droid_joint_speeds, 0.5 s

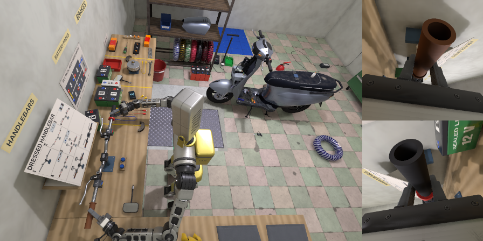R joints 9 51 -13 82 -28 33 -12, 556 -340 160, 83 56 0, 0 0 -100, 32. L joints 15 49 -21 75 -10 39 -35, 565 322 161, 80 -59 14, -17 0 98, 32. Torso joints 460. Base. Camera 201 466 1353, -12 -54 -83, -99 4 12

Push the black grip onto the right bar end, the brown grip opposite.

[0.02, -0.09, -0.18, 0.28, -0.10, -0.36, 0.04, 0.80, -0.04, -0.14, -0.05, 0.29, -0.07, -0.33, -0.07, 1.00, 0.000, 0.000, 0.000, 0.000]
